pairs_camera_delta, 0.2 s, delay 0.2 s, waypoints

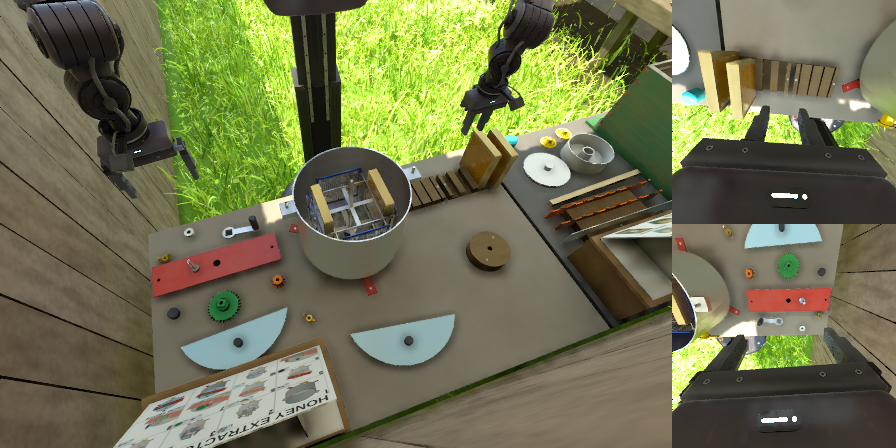R -340 -83 664, 1 53 85, -93 33 -19, 110. L 387 -272 951, 0 53 85, -94 29 -18, 39. Base. Camera 945, -1 -53 -85

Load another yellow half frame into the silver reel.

R: position x=-1 y=+1 z=+0 | L: position x=+42 y=-7 z=+29 rotation rx=+0.0 ry=-0.6 rz=+2.0 | base forward=+0 left=+0 turn_left=+0.0
